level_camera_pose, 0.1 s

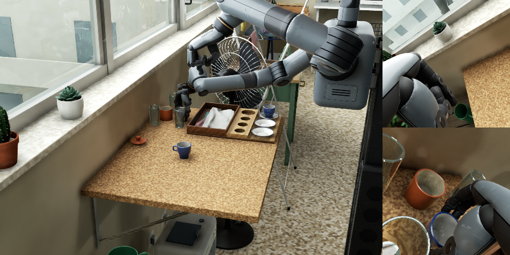R -34 745 1968, 0 100 0, -49 0 87, 58, tips 17 9 124, 27 83 124, 6 84 125, -13 40 66. L 31 384 1355, 0 100 1, 100 0 -2, 0, tips 23 -44 81, 23 -47 124, 6 -44 75, -13 -40 67. Base. Camera 794, 0 39 92, 100 0 0
R491686742500600500451500587058t500500500i500500500m500500500r500500500 L508596589500600501600500498000t500500500i500500500m500500500r500500500 B500500500

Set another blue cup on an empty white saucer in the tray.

R491686742500600500451500587050t500504500i499495500m500495500r500500499 Lm500500501r500501501
